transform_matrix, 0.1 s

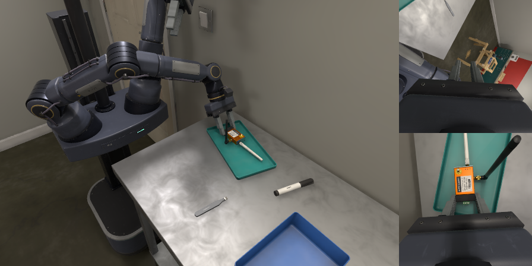R 453 302 20, 51 -2 -86, -4 -100 0, 44. L 389 132 422, 39 -59 -70, 41 -57 71, 24. Camera 984 -245 643, -60 47 -65, 62 78 -2
right matrix: 0.859 -0.038 0.511 0.453 -0.034 -0.999 -0.017 0.302 0.511 -0.002 -0.860 0.020; gripper: 0.044
left matrix: 0.821 0.415 0.393 0.389 0.571 -0.568 -0.593 0.132 -0.023 0.711 -0.703 0.422; gripper: 0.024

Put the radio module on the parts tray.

right matrix: 0.863 -0.038 0.503 0.453 -0.031 -0.999 -0.022 0.303 0.503 0.003 -0.864 0.018; gripper: 0.062
left matrix: 0.821 0.414 0.393 0.389 0.571 -0.569 -0.592 0.132 -0.022 0.711 -0.703 0.422
